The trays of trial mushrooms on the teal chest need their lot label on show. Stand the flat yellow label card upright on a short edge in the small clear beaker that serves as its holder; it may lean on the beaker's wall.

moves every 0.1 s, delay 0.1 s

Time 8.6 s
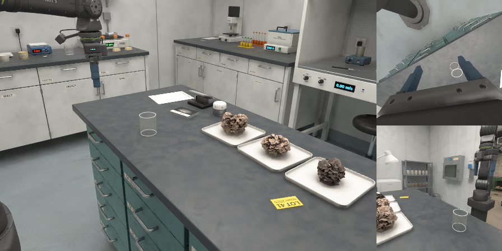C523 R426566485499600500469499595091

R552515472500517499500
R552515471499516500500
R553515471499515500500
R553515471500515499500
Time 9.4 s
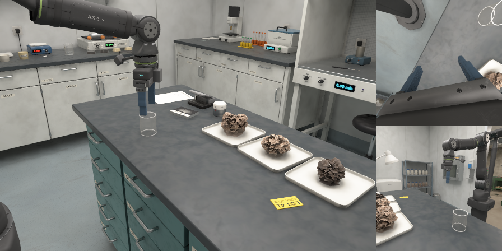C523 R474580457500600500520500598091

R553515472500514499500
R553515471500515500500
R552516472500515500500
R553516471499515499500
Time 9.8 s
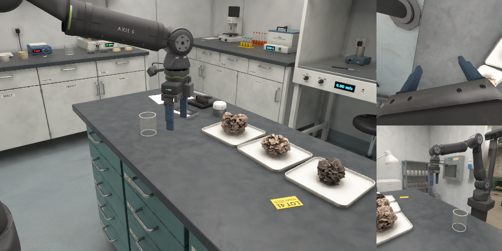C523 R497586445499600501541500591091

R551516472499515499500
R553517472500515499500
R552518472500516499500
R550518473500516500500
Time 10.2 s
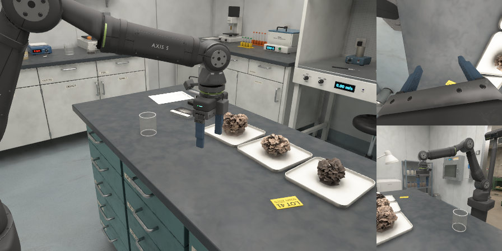C523 R517593434500600500558500581091

R551519473500517500500
R550520473500517499500
R551522472499519499500
R550524473499521499500
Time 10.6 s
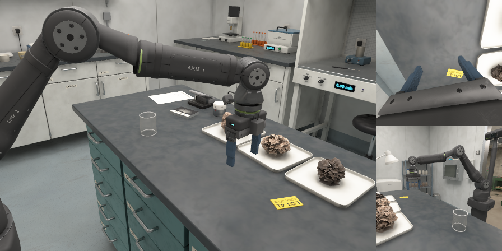C523 R539601421500600500578500563091

R547526475500522499500
R544527477500523500500
R535526482500521500500
R524525487500516499500
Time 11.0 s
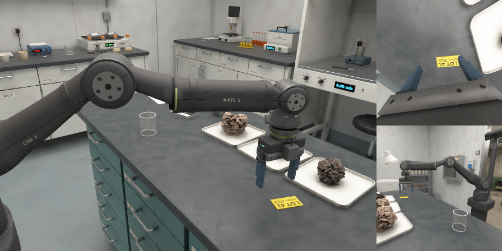C523 R560614410499600500595501530091

R514519492500509499500
R507514497
R503508500
R501504500
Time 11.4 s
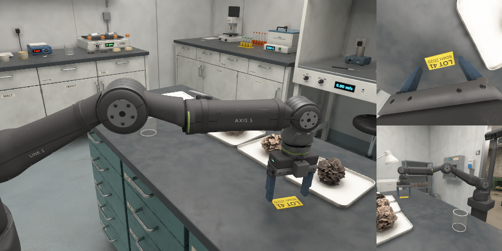C523 R564620407500600500597500523091

hold
hold
hold
R500503500
R500507500500500500494
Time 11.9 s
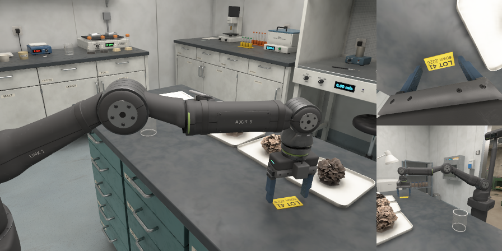C523 R564621407500600500597500523091

R500509500
R500508500
R500505500
R500503500
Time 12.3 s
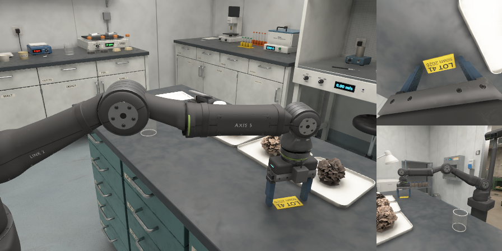C523 R564624407500600500597500523091

hold
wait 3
R500501500500500500485
hold
hold
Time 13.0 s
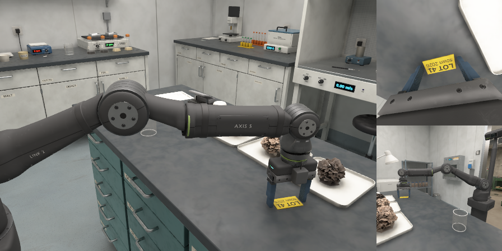C523 R564625407500600500597500523085

hold
hold
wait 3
R496500497
R491499494
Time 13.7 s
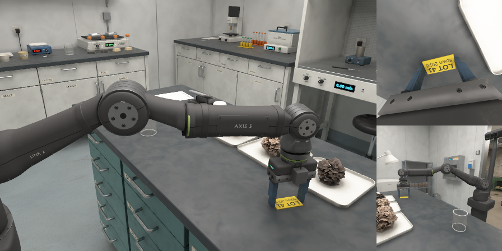C523 R564625407500600500597500523074

R483498488500501500500
R476496483
R471496480500501500500
R468498479500501500500
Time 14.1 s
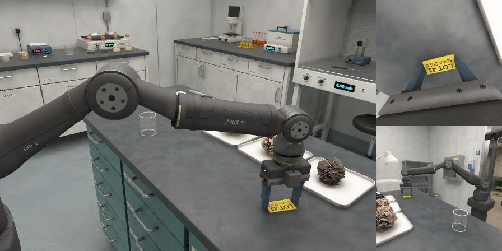C523 R557624403500600500598500522074

R468500478500501500500
R468500477
R467499478500501501500
R467499478
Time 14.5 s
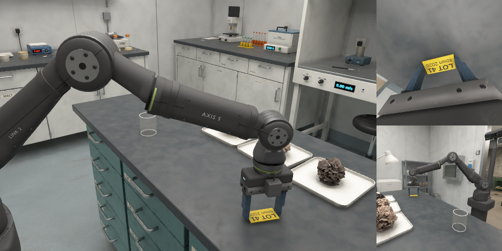C523 R543624393501600500598499521074

R467500478500501500500
R468500478500501500500
R468499478500501501500
R470500479
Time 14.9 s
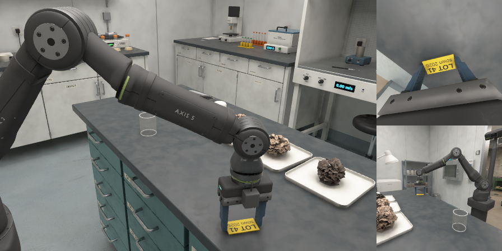C523 R527624382500600501598499519074

R475501483499501500500
R481502487
R486502491
R492502494500501500514
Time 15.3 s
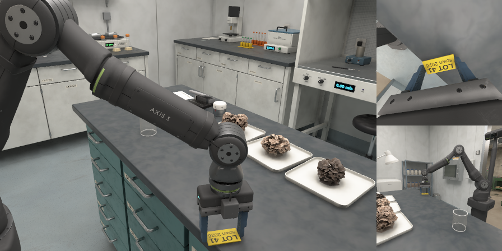C523 R518624376500600500598500518074

hold
R499500499
hold
hold
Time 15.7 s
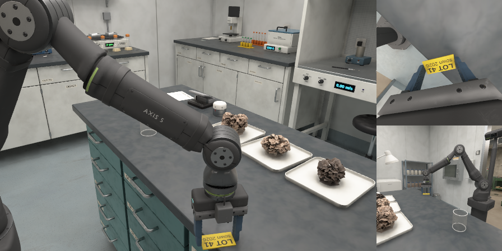C523 R515625374500600500599500517081

hold
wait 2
R500500500500500498500
R500499500500500494500
R499497500499500487500
